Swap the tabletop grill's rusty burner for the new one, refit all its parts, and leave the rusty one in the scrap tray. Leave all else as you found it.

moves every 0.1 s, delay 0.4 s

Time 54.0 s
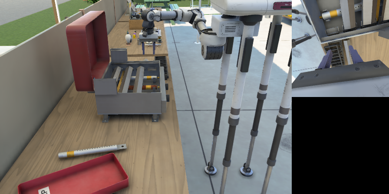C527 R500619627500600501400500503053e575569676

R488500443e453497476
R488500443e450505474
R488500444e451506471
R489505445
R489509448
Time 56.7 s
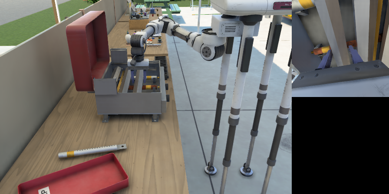C527 R486640570500600500400500504053e526576651

R500500500500500500490
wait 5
R500489500
R500476501
R500461503
R500456509
R499461523
R498471539
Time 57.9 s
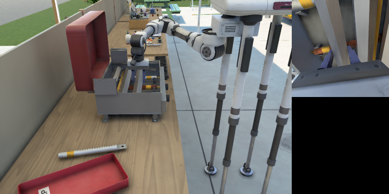C527 R486638570500600500400500504044e526575651

R497484552
R497493558
R497499560
R497500560
R496500560
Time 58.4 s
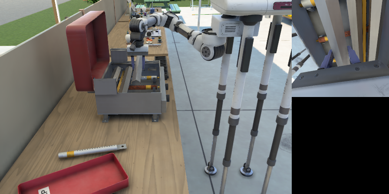C527 R486621578500600500400500503044e533569655

R496500560
R497500560
R497501560
R497500560
R496500560
